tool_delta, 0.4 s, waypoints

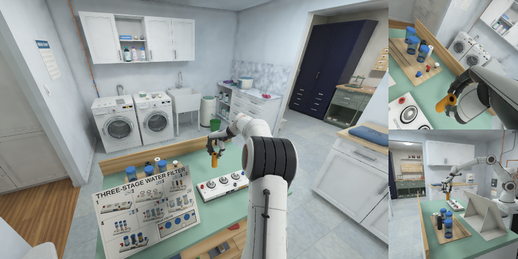R 129 582 749, -1 100 1, -67 -1 74, 28, tips 21 40 176, 34 90 178, 9 88 178, -14 61 79, -31 60 72. Base. Camera 1644, 0 48 88, 100 0 0

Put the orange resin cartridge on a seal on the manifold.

R442424514501500500485t502516496i498491498m500493497r500500500l501500500 B500500500
